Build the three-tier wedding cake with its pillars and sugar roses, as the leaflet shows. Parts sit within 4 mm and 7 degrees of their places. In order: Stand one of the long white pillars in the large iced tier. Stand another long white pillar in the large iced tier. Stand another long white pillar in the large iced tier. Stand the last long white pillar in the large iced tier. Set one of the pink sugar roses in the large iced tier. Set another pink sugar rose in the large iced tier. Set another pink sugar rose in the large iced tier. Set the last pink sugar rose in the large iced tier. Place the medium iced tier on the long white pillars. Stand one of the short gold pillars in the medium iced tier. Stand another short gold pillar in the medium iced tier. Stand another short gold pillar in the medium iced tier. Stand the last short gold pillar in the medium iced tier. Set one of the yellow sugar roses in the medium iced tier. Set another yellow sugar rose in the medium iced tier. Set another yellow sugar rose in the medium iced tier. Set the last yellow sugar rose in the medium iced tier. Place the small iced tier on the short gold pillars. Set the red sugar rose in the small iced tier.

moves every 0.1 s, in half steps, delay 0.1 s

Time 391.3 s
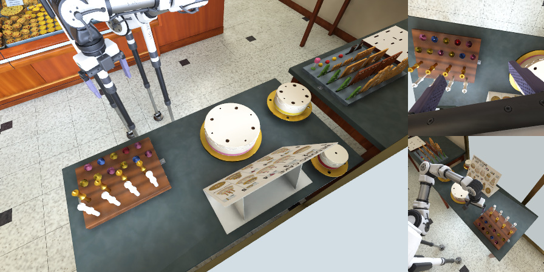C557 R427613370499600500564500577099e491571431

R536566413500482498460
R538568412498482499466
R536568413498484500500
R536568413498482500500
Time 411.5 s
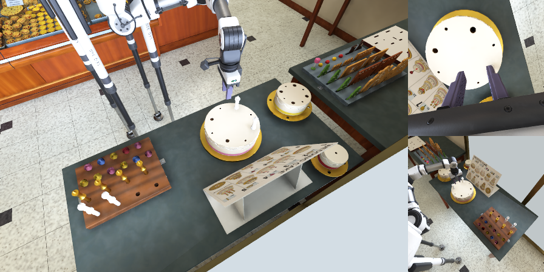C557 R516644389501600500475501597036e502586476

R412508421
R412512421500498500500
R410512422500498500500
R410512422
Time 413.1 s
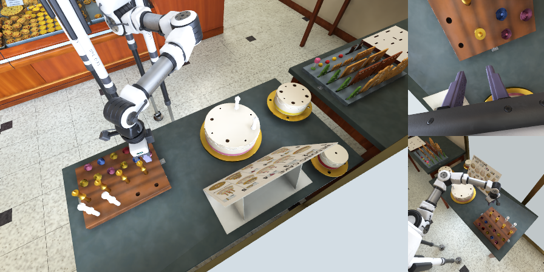C557 R446653328500600501468499595036e485589409

R413514423
R413516425500498498500
R413520425500498498500
R414520427
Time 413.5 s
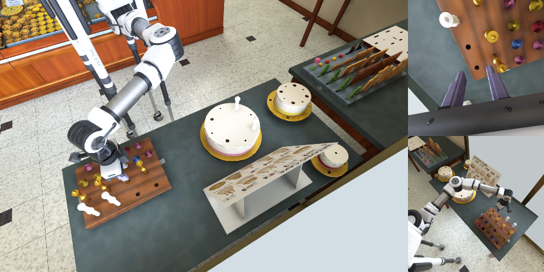C557 R426657311500600501466499594036e464593389

R429522440498498500500
R448522455
R475514475
R491506490
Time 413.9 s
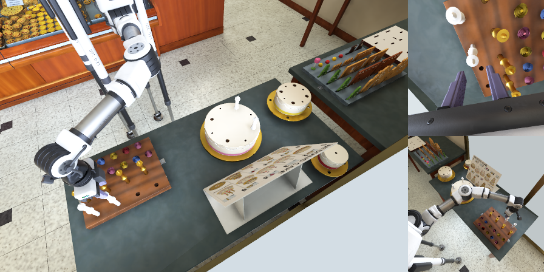C557 R413660300500600501465499594036e451597382

hold
hold
R500520500
R500540502
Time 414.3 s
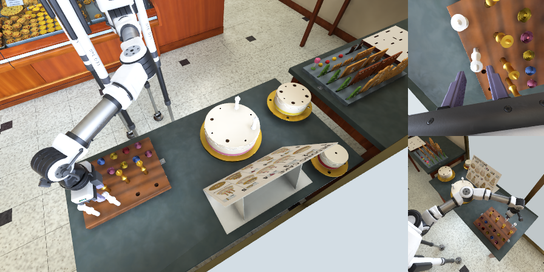C557 R412661299500600500465500594036e449597381

R500564502
R500572502
R499574502
R500562500500500500484
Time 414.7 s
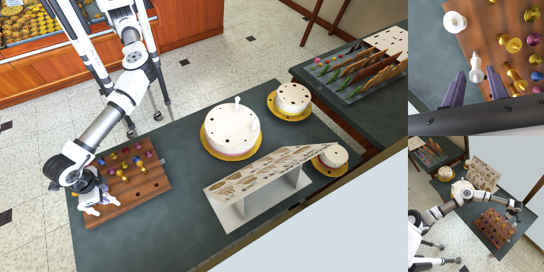C557 R412672299500600500465500594036e449603381

R500546500
R500532500
R500516500
hold
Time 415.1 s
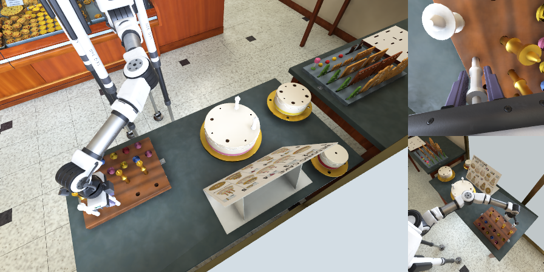C557 R412682299500600500465500594024e448608380

hold
R500506500500500500490
R500506500500500500490
R500502500500500500490
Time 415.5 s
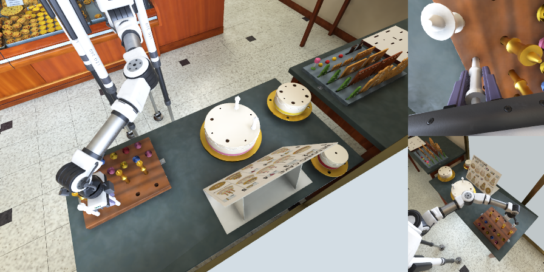C557 R412682299500600500465500594023e448608380

R500478500
R500448500
R507410504500498500500
R519392510
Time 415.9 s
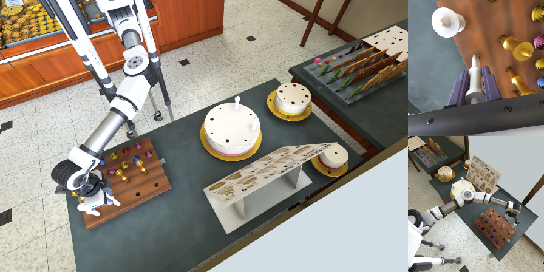C557 R412676299500600500465500594023e449606380

R540390521500496500500
R557404531
R577424543500496502500
R591444551502496501500
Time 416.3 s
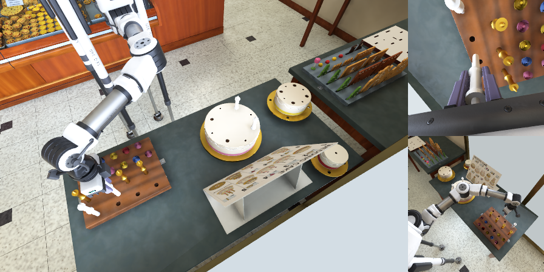C557 R421655304500600499463501593023e457594385

R601464557502494500500
R603478558
R603490558500496500500
R605498558
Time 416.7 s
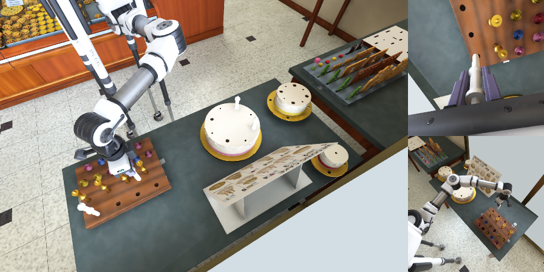C557 R441648316500600500460500592023e473588397

R606504560
R606506560502498501500
R606506560502496500500
R606506560500496500500
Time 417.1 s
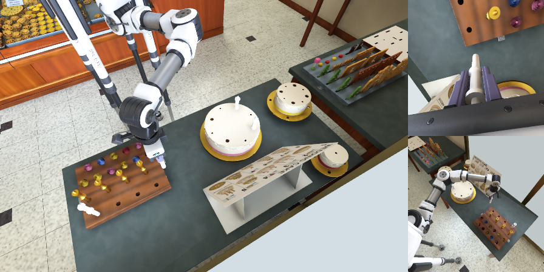C557 R463649328500600500458500591023e487588412

R606506560500496500500
R604506560
R604506560502498500500
R606506560500498500500
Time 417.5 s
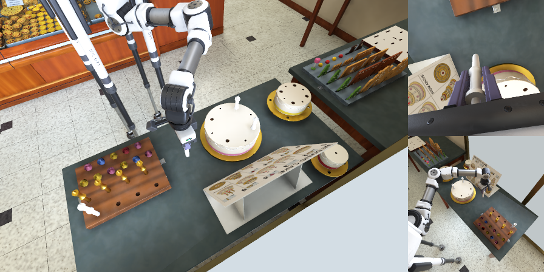C557 R484650340500600500456500590023e495588427

R606508560500496500500
R606508560500496500500
R604510560502496500500
R601512557502496500500
